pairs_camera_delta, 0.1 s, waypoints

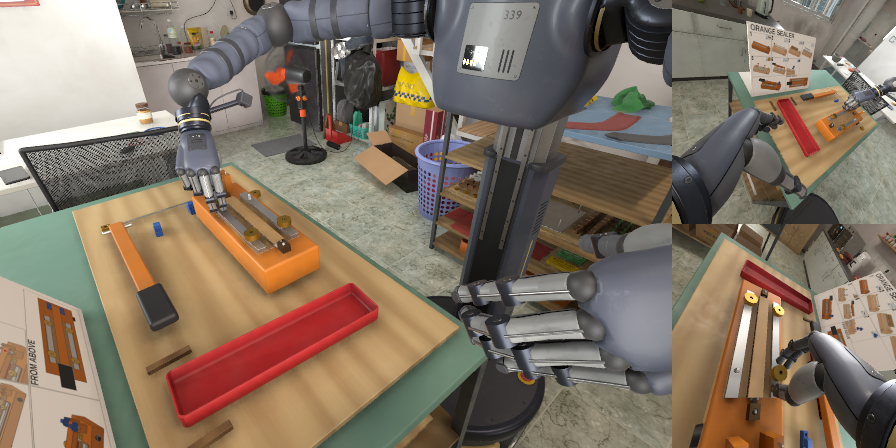R -236 -46 718, 3 84 55, 27 52 -81, 28, tips 15 25 125, 24 68 126, 7 68 126, -11 43 57, -22 41 52. L 153 37 277, -17 5 98, 92 -36 18, 96, tips 15 12 123, 21 -106 124, 4 -106 125, -13 -107 122, -28 -104 102. Base. Camera 441, -3 -84 -54

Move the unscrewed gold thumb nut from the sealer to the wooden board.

R: position x=+0 y=+0 z=+0 rotation rx=+0.1 ry=+14.2 rz=+9.4 grip=+1 thumb thumb_x=+0 thumb_y=+0 thumb_z=+0 index index_x=+0 index_y=+1 index_z=+0 middle middle_x=-1 middle_y=+1 middle_z=+0 ring ring_x=+0 ring_y=-2 ring_z=+7 little little_x=+1 little_y=-2 little_z=+6 | L: position x=+1 y=+1 z=+0 | base forward=+0 left=+0 turn_left=+0.0
